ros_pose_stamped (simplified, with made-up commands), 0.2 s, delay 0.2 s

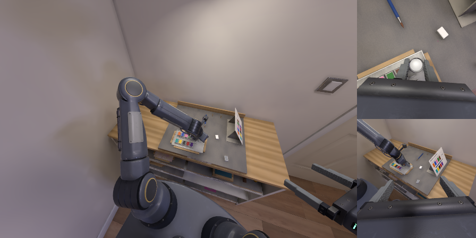R 291 -251 347, 59 64 -50, 73 -68 0, 110. L 488 84 57, 44 -17 -88, -36 -93 0, 33. Base. Camera 42 33 714, 60 28 -75, 43 -90 0
right_pose: {position: {x: 0.2906, y: -0.2507, z: 0.3469}, orientation: {x: -0.794, y: -0.346, z: -0.458, w: 0.202}}
right_gripper: {position: 0.1100}
left_pose: {position: {x: 0.4876, y: 0.0836, z: 0.0572}, orientation: {x: 0.954, y: -0.180, z: 0.236, w: 0.042}}
left_gripper: {position: 0.0328}
base: {forward: 0.0000, left: 0.0000, turn_left: 0.000}

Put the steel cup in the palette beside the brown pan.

right_pose: {position: {x: 0.2905, y: -0.2509, z: 0.3468}, orientation: {x: -0.794, y: -0.346, z: -0.458, w: 0.202}}
left_pose: {position: {x: 0.4868, y: 0.0842, z: 0.0507}, orientation: {x: 0.953, y: -0.183, z: 0.238, w: 0.047}}
left_gripper: {position: 0.0289}
base: {forward: 0.0000, left: -0.0001, turn_left: 0.000}
